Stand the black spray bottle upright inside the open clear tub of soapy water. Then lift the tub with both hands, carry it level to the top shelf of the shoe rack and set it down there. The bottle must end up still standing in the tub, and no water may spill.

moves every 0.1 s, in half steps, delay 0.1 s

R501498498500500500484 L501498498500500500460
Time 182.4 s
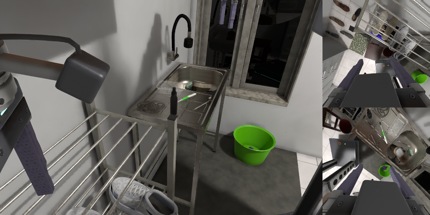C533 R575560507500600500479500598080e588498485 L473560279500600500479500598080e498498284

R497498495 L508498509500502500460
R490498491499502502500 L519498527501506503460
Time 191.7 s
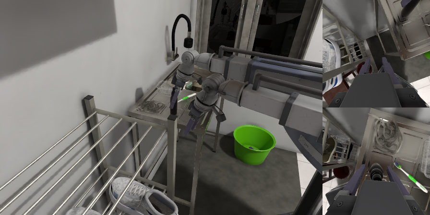C533 R516645477471596506523500597064e554585458 L530644422475595521564500577036e565585393

hold
R501496498500500500469
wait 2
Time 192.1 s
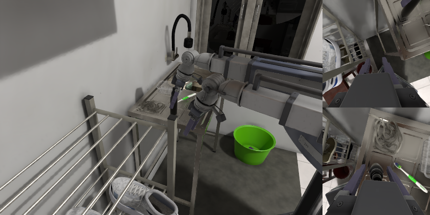C533 R516645477471596507523500597064e554585458 L530644422475595521564500577036e565585393

hold
hold
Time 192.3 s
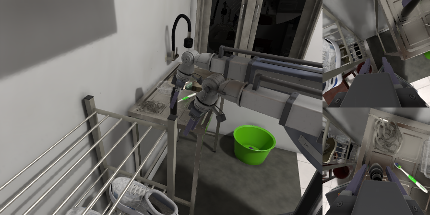C533 R516645477471596507523500597053e554585458 L530644422475595521564500577036e565585393

hold
hold
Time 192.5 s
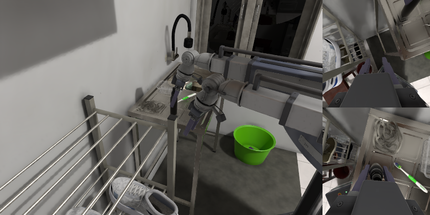C533 R516645477471596507523500597040e554585458 L530644422475595521564500577036e565585393

R501498498500500500497
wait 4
R501492498 L501494498
R501480498e501482498 L501480498e500482500
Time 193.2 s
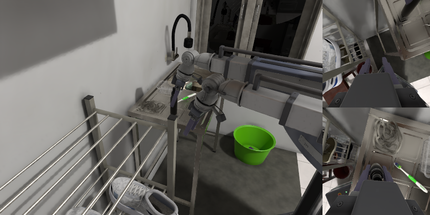C533 R516645477471596506523500597035e554585458 L530644422475595521564500577036e565585393

R501462498e501466498 L501462498e501466498
R501446498e503454499 L501448498e503454497
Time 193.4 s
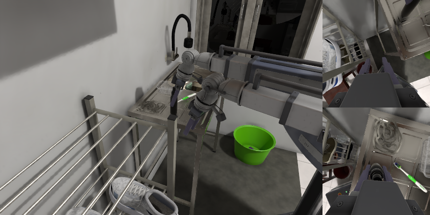C533 R516644477471596506523500597035e554583458 L530644422475595521564500577036e565583393

R501440498e505452497 L501442498e503452497
R501442498e503452497 L501444498e503452499
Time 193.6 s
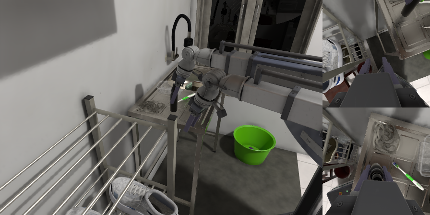C533 R516639477471596506523500597035e554579458 L530638422475594521564500577036e565579393

R501452498e498454499 L501454498e497454501
R501470498e496472499 L501472498e497472501
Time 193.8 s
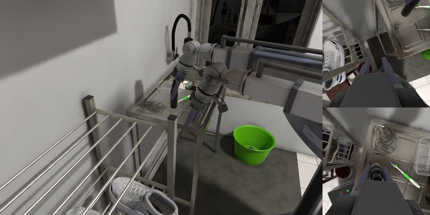C533 R516634477471595507523500597035e555574458 L530633422474594521564500577036e565574393

hold
hold
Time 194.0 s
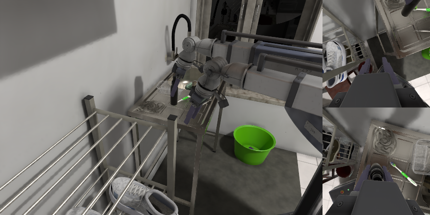C533 R516630477471596506523500597035e554570458 L530629422475595521564500577036e565570393

hold
hold
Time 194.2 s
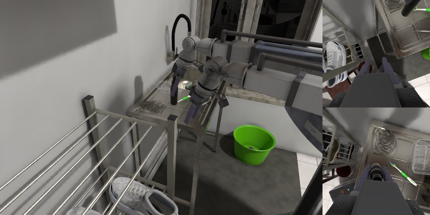C533 R516630477471596506523500597035e554570458 L530630422475595521564500577036e565570393

R497496518 L497496516
R493496542 L493496537504496501500
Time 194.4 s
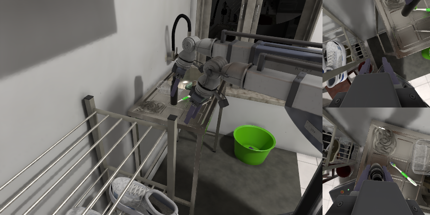C533 R516630477471596506523500597035e554570458 L530630422475595521564500577036e565570393

R488498572 L489494564505494504500
R487498590 L485494581505492504500
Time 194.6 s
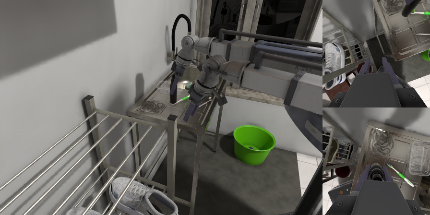C533 R515630483471596506523500597035e553570462 L529629427474594522563499578036e564570396

R486496600502502501500 L484494591505490504500
R485496604 L482492593507490504500
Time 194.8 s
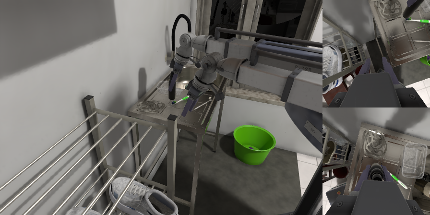C533 R513630492471596506523501597035e551570470 L528629436472593522560499580036e564570403

R485496604 L484492593507490504500
R484496606 L483492595507490504500
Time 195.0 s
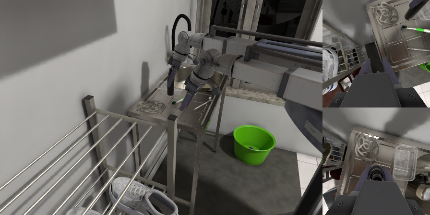C533 R512630503471595507524500597035e549570479 L526628446470593523557498582036e562570411

R485496604500502500500 L483492595507490504500
R483496602 L482492591507490504500
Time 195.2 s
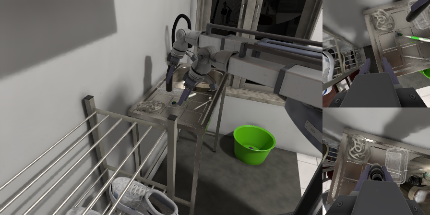C533 R511630511471595507524500597035e547570489 L525628453469592524555497583036e561570420

R486496594 L485492583507490504500
R488496580 L488492572505492504500
